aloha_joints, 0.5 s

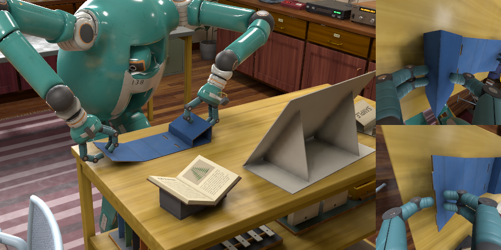R joints 38 119 -52 121 146 -33 -91, 347 -360 22, 12 50 -86, 22 83 52, 15, tips 0 -16 130, 12 16 131, -12 16 130. L joints 104 48 -84 107 -83 50 -28, 424 -54 34, -12 -50 -86, -22 -83 51, 35, tips 0 28 127, 12 -24 130, -12 -24 130. Torso joints 386. Base. Camera 1357 -1132 687, -61 68 -41, 74 67 1
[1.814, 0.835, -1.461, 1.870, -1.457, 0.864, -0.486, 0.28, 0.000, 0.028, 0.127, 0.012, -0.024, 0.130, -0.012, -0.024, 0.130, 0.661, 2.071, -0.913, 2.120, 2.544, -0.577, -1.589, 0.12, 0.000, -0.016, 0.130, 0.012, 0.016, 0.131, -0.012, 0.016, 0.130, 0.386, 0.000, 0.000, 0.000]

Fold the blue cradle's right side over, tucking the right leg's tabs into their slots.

[1.809, 0.823, -1.470, 1.859, -1.465, 0.864, -0.483, 0.15, 0.000, 0.023, 0.128, 0.012, -0.022, 0.129, -0.012, -0.022, 0.130, 0.605, 2.089, -0.778, 2.172, 2.335, -0.589, -1.327, 0.07, 0.000, -0.014, 0.130, 0.012, 0.009, 0.131, -0.012, 0.012, 0.130, 0.386, 0.000, 0.000, 0.000]
